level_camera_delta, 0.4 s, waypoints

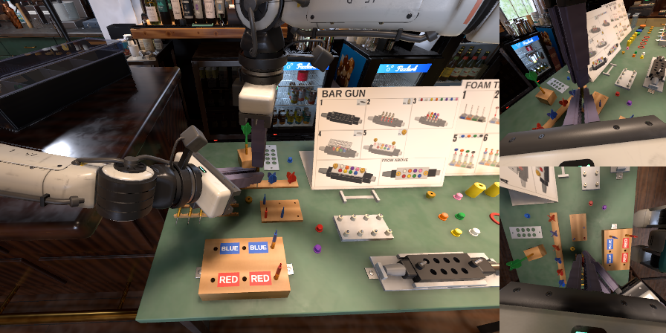R 18 284 320, 0 100 -1, -18 -1 -98, 6. L 12 329 314, 64 50 58, 67 0 -74, 7. Base. Camera 1350, 0 69 72, 100 0 0

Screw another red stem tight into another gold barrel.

R500500500501610499494 L501500500500500500493 B500500500
